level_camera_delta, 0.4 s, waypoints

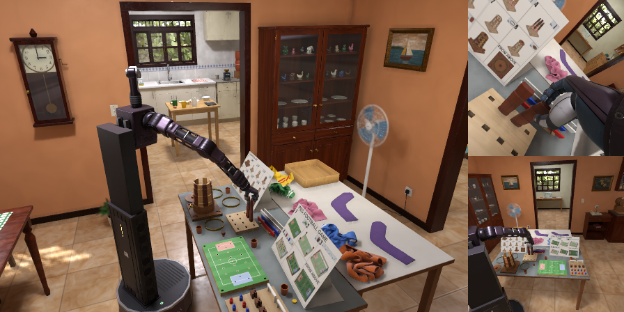R 90 961 1632, -1 100 0, 89 1 46, 27, tips 13 19 104, 20 59 105, 5 59 106, -9 34 56, -18 33 50. Base. Camera 1127, -1 38 93, 100 2 0

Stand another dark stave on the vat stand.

R500503500500500500498t500503500i499498500m499497500r500500500l500500501 B500500500
